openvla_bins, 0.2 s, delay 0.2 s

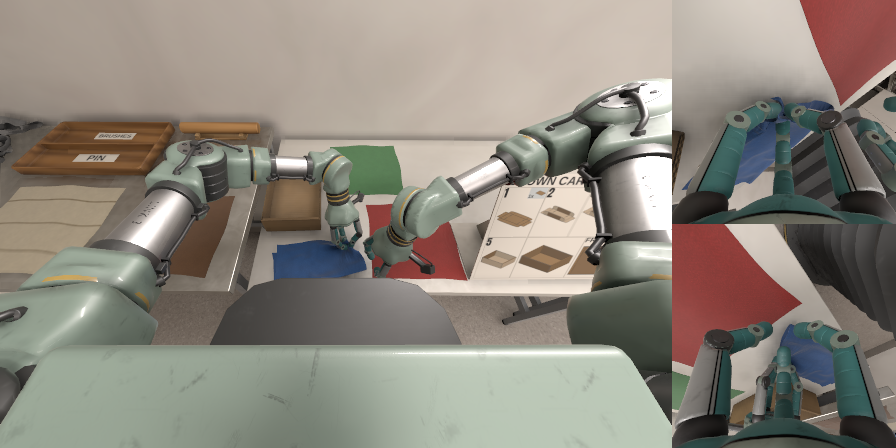R 113 100 594, -13 51 85, -94 21 -27, 28, tips 0 -23 146, 19 11 146, -19 11 146. L 33 60 674, 17 82 55, 96 -2 -27, 3, tips 0 9 147, 9 -6 147, -7 -6 147. Base. Head 0 57. Camera 1421, 0 -54 -84

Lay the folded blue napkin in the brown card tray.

119 129 132 127 132 121 58 128 128 128 128 128 128 128 128 128 128 128 128 128 128 128 3 128 128 128 128 128 128 128 128 128 128 128 128 128 128
